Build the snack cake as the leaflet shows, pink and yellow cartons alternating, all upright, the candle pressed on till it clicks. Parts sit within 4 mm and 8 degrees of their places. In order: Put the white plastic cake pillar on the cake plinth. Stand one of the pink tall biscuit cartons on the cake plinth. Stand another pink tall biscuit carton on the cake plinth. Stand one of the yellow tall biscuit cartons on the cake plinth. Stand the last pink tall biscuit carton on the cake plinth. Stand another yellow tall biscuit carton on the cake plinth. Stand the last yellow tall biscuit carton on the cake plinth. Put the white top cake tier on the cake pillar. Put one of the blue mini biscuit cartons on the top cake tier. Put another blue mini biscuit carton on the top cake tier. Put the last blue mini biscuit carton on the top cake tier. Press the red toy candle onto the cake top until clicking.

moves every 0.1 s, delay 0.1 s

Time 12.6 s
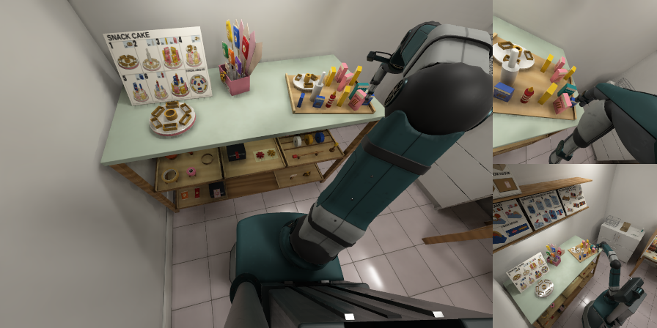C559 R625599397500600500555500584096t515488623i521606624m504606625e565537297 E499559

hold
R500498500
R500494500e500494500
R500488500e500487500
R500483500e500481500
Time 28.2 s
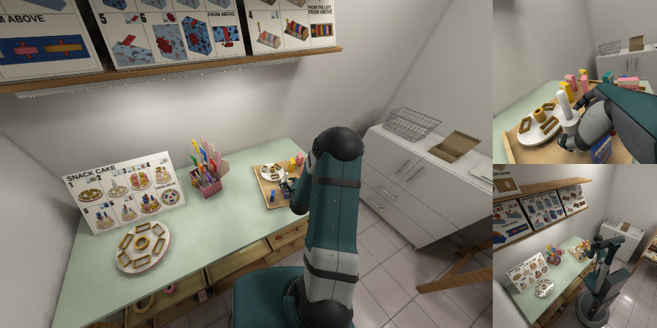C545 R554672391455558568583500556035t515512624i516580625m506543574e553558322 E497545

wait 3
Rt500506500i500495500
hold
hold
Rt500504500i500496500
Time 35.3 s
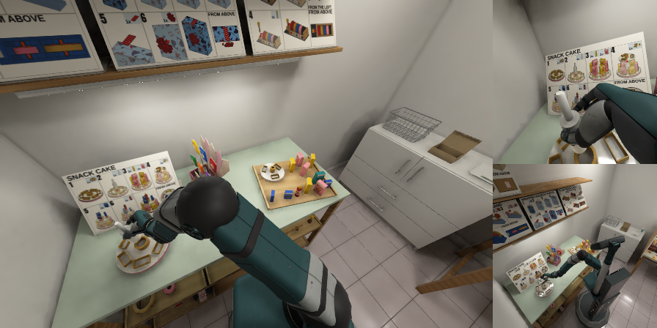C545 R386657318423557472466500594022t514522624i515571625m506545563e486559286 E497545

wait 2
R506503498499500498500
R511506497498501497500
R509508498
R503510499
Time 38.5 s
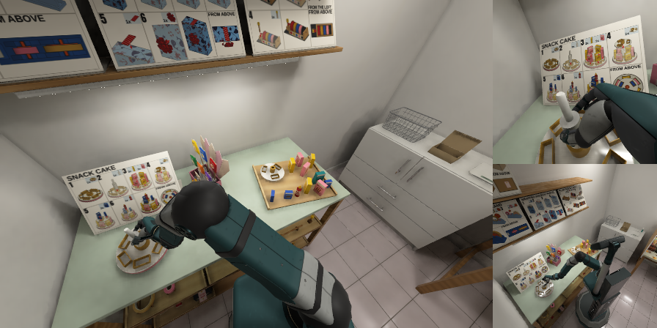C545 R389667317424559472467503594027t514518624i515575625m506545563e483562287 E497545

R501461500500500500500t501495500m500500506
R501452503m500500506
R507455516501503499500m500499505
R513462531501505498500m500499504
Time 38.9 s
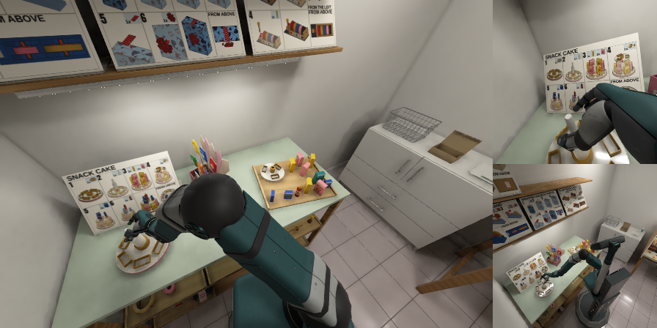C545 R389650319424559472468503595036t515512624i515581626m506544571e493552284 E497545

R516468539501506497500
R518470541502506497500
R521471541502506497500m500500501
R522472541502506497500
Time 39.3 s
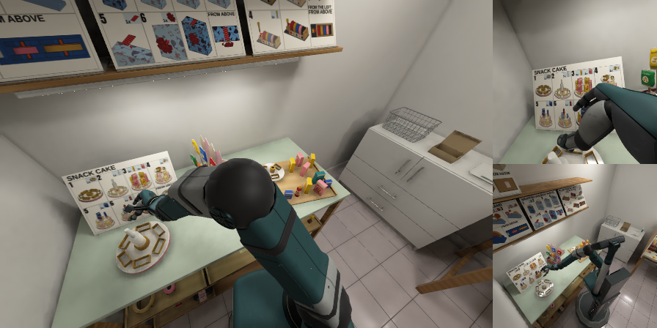C545 R396637335424562480476502597036t515512624i515581626m506544574e503546286 E497545

R524473541502506497500
R525474541501507497500
R527473541501507497500
R528474540501507496500
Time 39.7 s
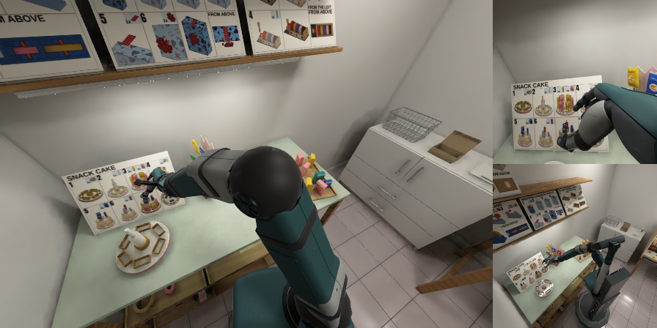C545 R406625352425566489486501599036t515512624i515581626m506543574e511542286 E497545

R530474539501506496500
R531474538502506497500
R532475537501507497500
R533476537501507497500
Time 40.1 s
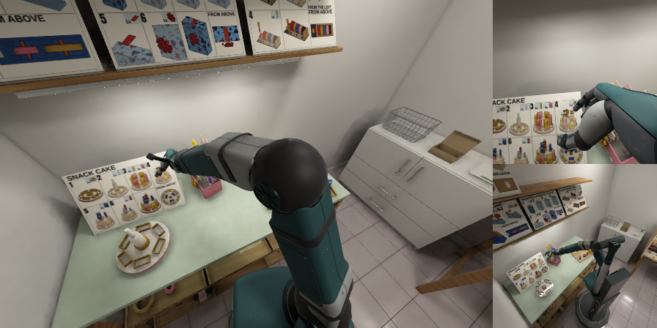C545 R419614368428569497496499600036t515512624i515581626m506543574e518540287 E497545

R535478536501507496500
R537479535501507496500
R538481535501507496500
R540484534500507496500
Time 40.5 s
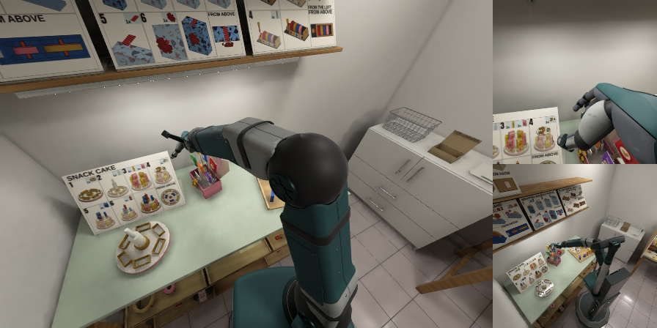C545 R433605383432573505505499600036t515512624i515581626m506543574e523539288 E497545

R542487533500507496500
R543489533500507496500
R545492532500507496500
R546494530500507496500
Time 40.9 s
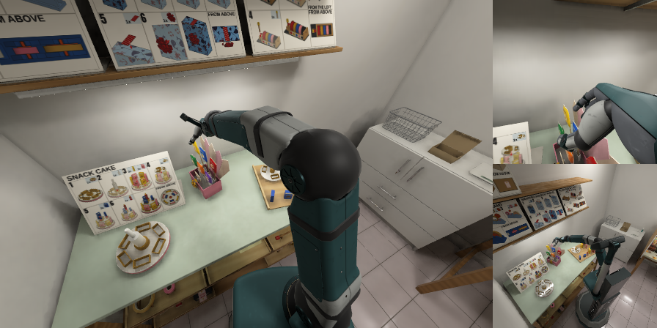C545 R451600398437577511515498599036t515512624i515581626m506543574e526538290 E497545

R547497528500507496500
R549500527500507496500
R550504526499507496500
R550506524499507497500
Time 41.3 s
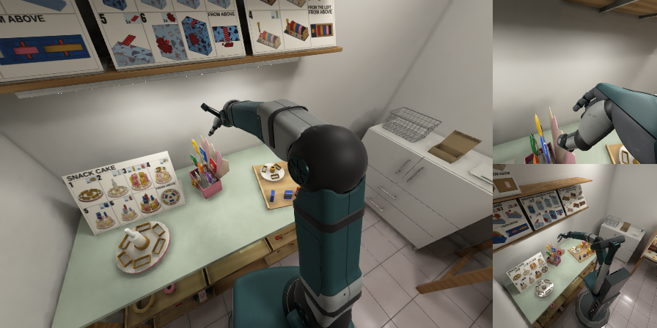C545 R470599409443580517525498597036t515512624i515581626m506543574e530539293 E497545

R550508522499507497500
R551511520499507496500
R551514518499507496500
R550516517499507497500
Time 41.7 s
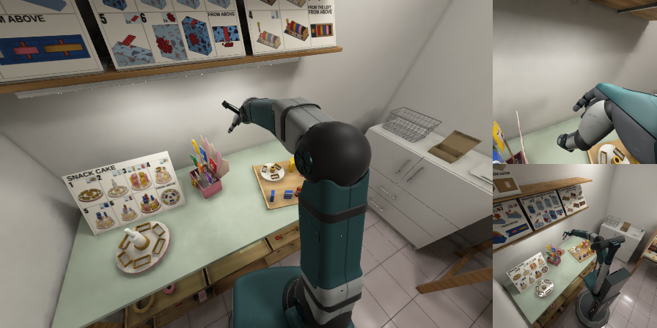C545 R491603418449583521535498594036t515512624i515581626m506543574e534540297 E497545

R550518515499506497500
R550520513499506497500
R550523510499506497500
R549524509499506497500
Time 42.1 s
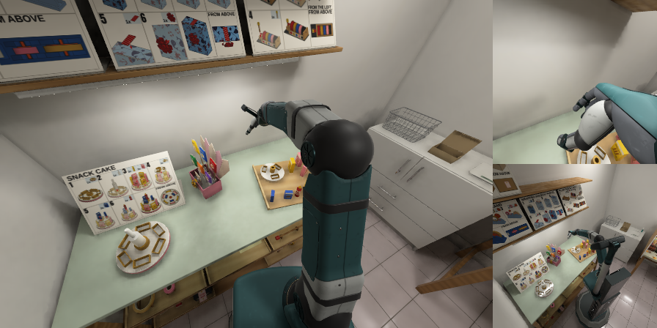C545 R512611424454586524544498590036t515512624i515581626m506543574e538542302 E497545

R549526508499506497500
R548527507498506497500
R548528505498506497500
R547528503498506497500
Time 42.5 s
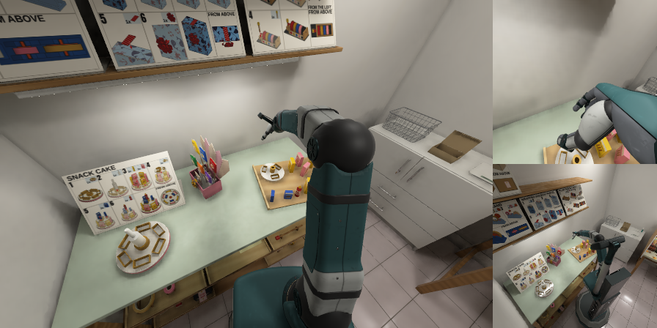C545 R532623428460588525551498586036t515512624i515581626m506543574e543545307 E497545

R547528501498506498500
R547528501499506498500
R548529500499505497500
R548528498498505497500
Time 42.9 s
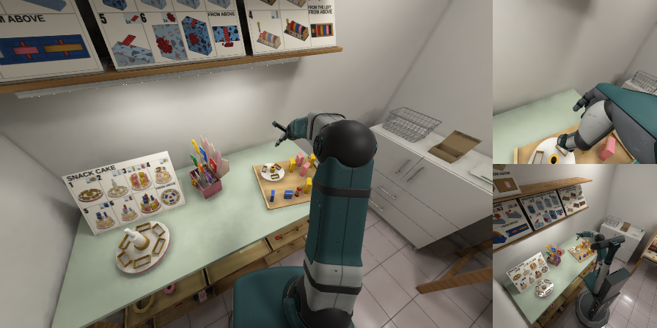C545 R551635428465590527558499581036t515512624i515581626m506543574e549549312 E497545

R547528496498506498500
R547528495498506498500
R547528494498505498500
R547528493498505498500
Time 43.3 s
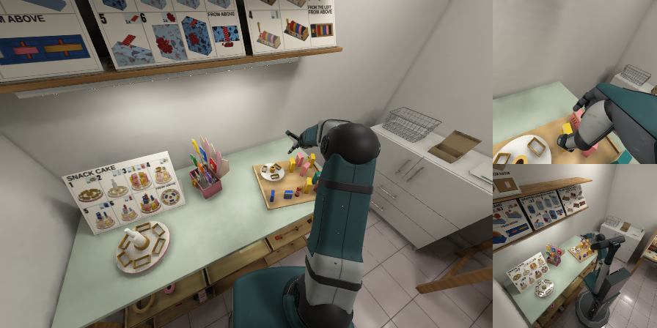C545 R571647427470592526564499577036t515512624i515581626m506543574e556554317 E497545

R544528491498505498500
R540525491498505498500
R525514494
R510505497
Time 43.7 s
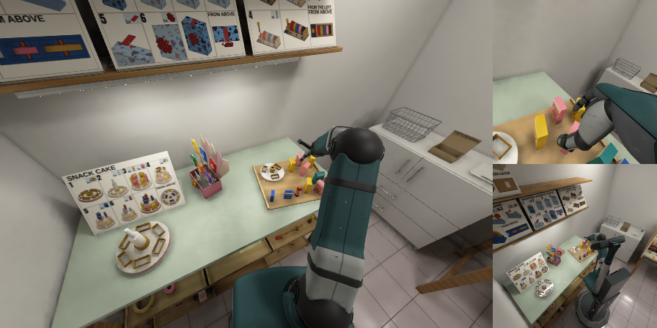C545 R588659424474593525569500572036t515512624i515581626m506543574e562558320 E497545

R502500499
hold
R501501500
R505506499
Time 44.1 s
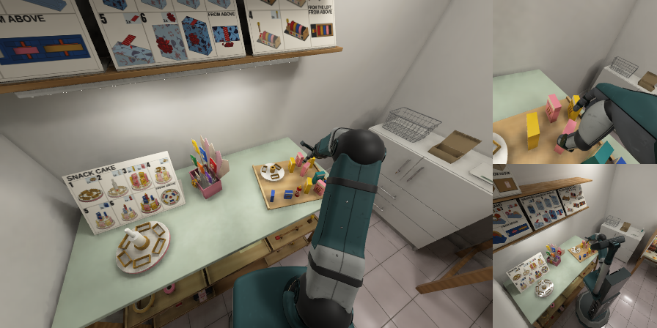C545 R589659423474593526570500572036t515512624i515581626m506543574e563558320 E497545

R507511499499501500500
R506509499
hold
hold
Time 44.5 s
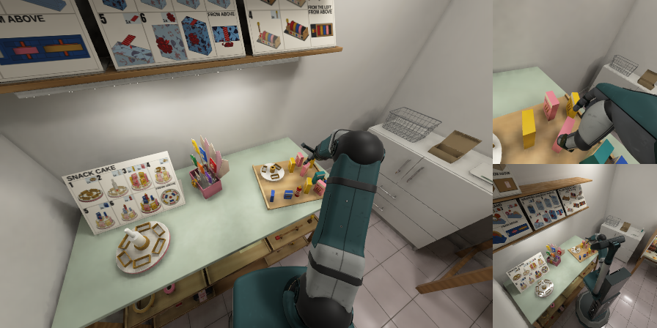C545 R591662423474593525570500571036t515512624i515581626m506543574e564560321 E497545

hold
hold
R501506501t500495500i500505500
R501513502501501500500
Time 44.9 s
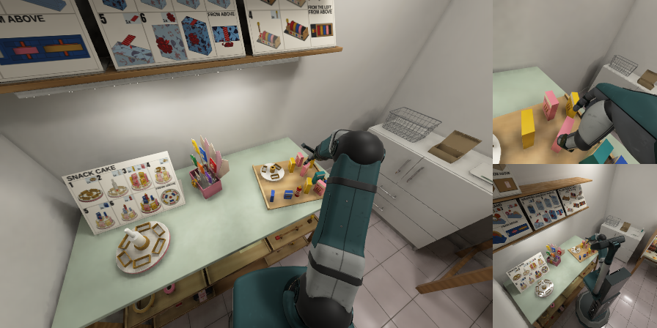C545 R591662423474593525570500571036t515512624i515582626m506543574e564560322 E497545

R501519502
R501521501
R500518500500500500500
R500513499
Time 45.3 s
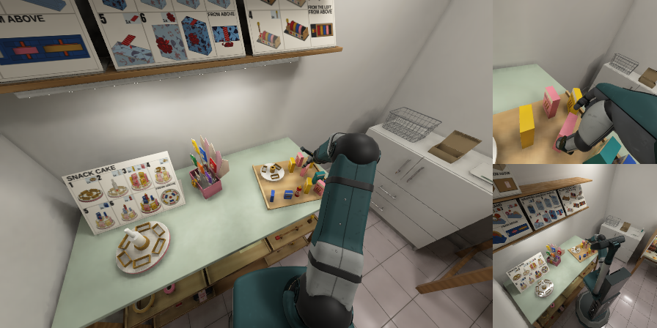C545 R592670424474593526571500571043t515507624i515586626m506543574e565565325 E497545

R500507500
hold
hold
hold
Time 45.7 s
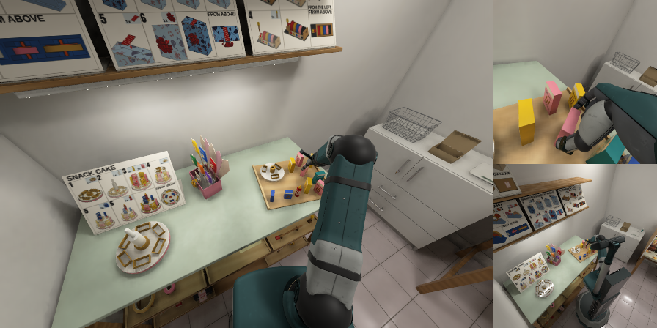C545 R592673424474593526571500571043t515507624i515586626m506543574e566566326 E497545

hold
Rt500506500i500496500
hold
Rt500506500i500496500
Rt500504500i500495500
Rt500503500i500495500
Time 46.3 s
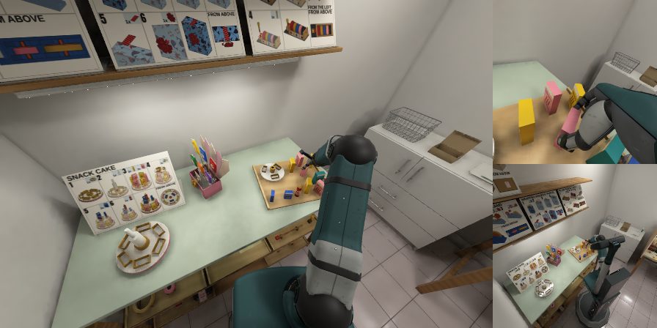C545 R592673424474593526571500571035t515513624i515582626m506543574e566566326 E497545

Rt500503500i500495500
Rt501500500i500499500
Ri500499500m500500499
R500500500499499499500t500501500m500500498
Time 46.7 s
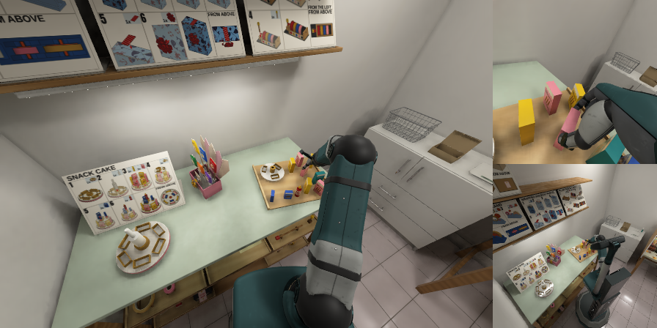C545 R592673424474593526571500571033t515514624i515579626m506544574e566566326 E497545

R500501500497496498500i500498500
R499501501496493495500t499502500
R499500502495490493500
R499500501494489493500
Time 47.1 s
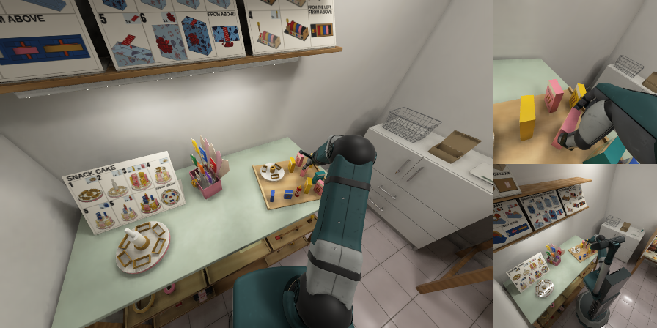C545 R592673424479596518564500577032t515514624i515579626m506544572e565566326 E497545

R499500501494488492500
R499500502495488492500
R498500502495489493500
R498500501496491494500
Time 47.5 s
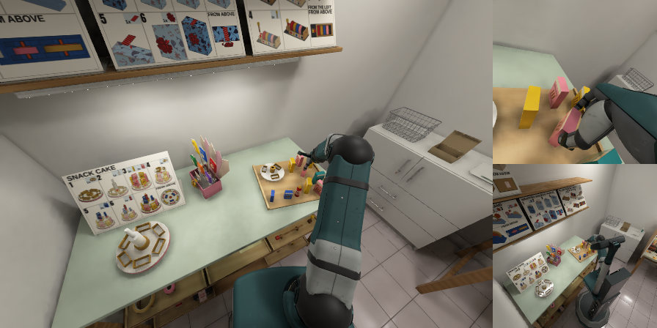C545 R592673424487599507549500587032t515514624i515579626m506543572e565567327 E497545

R499500500497493495500
R500500500499496497500
R500500500500498499500
hold
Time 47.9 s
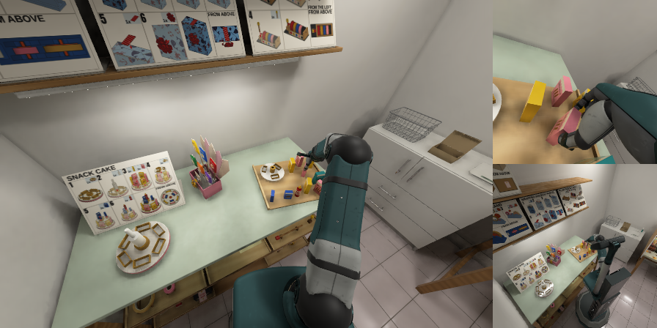C545 R592673424492600504543500590032t515514624i515579626m506543572e565568327 E497545

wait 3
Rt500506499i501495499m500500499
R500498500t500507499i501493499m500500497
R500488500t501507499i501493499m500500497
R497478498499499500500m500500497
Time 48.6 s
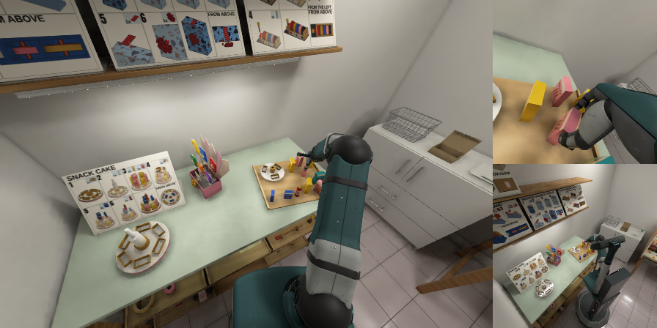C545 R591672424492600504543500590031t515515624i515578625m506544570e565566327 E497545

R481477489498494498500m500500497
R465481479496488496500t500507500m500500497
R457486472495485495500m500500497
R456489470495484495500
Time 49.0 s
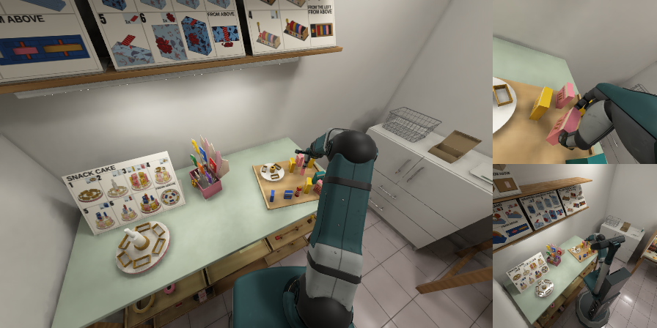C545 R582664418496600500532502595031t515515624i515578625m506544567e559557320 E497545

R456490468494484495500
R456491466494483495500
R457491465495483495500
R457491466495483495500
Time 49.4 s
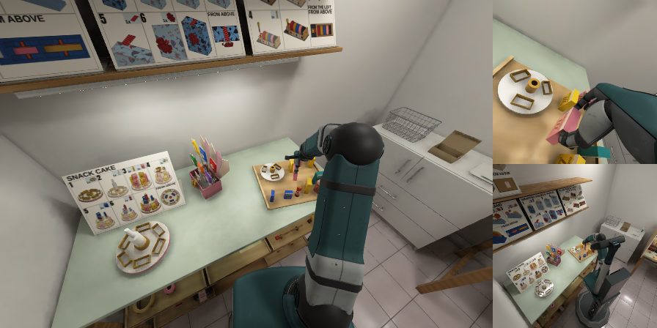C545 R565659403505600493509507599031t515515624i515578625m506544565e551547310 E497545

R456492466496483496500
R455493467497484496500
R453493468498484496500
R452494469498484497500
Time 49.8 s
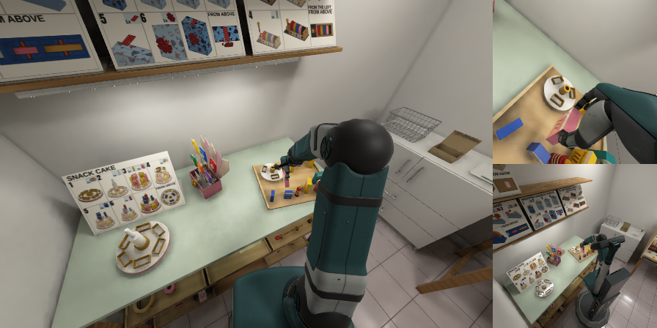C545 R547656389514599491486511598031t515515624i515578625m506544565e544541299 E497545

R451495470499484498500
R451496470500485498500
R450496470501486499500
R449496471502486500500
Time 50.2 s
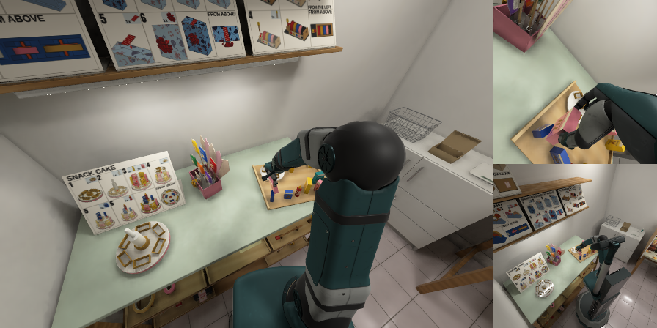C545 R528654376519598495464512593031t515515624i515578625m506544565e539537289 E497545

R449497471502486501500
R450498470503487502500
R450498470503488503500
R450499469503488503500
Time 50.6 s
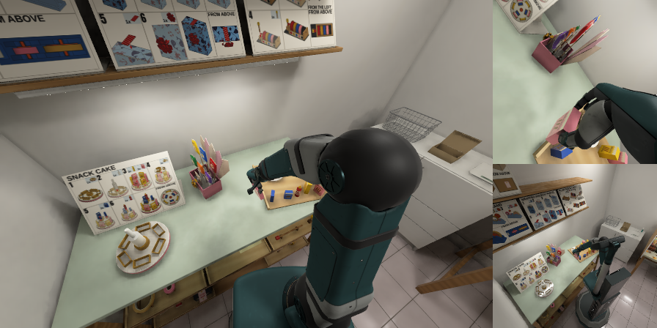C545 R508652365519598503447507584031t515515624i515578625m506544565e536534282 E497545

R450499468503488504500
R451499468503488504500
R451500468502489505500
R450501468501489505500
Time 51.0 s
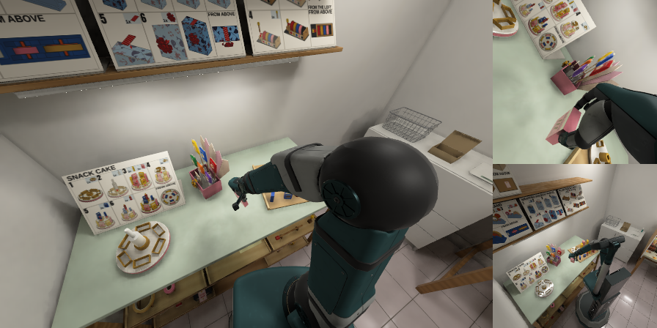C545 R489652352513599510432501574031t515515624i515578625m506544565e534534277 E497545

R449501469500490506500
R449501471500491506500
R448501473499492506500
R447502476498493505500t501507499m500501499
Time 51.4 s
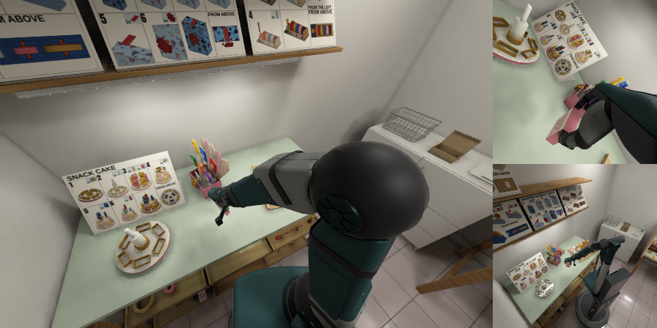C545 R469652341504599512423495564031t515515624i515578625m506544565e529534277 E497545

R445502481497494505500
R444503486496495504500
R443503490495497504500
R443504494494499503500
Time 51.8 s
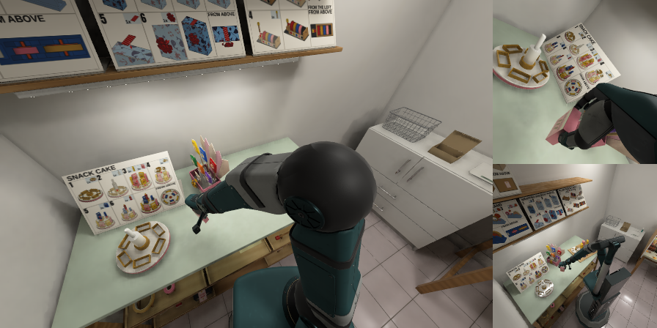C545 R446653335498600508418494557031t515515624i515578625m506545564e518538281 E497545

R443504498494500503500
R444504500494501502500
R444504499494501502500
R445505498495501502500
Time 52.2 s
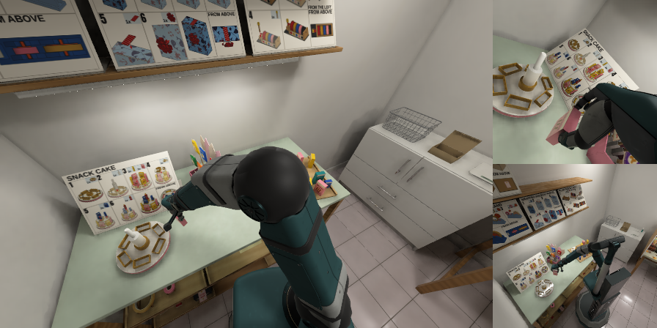C545 R423655334495600499419497558031t515515624i515578625m506545564e504545286 E497545

R447505497495501501500
R452505495495501501500
R467508496
R483511497499500501500
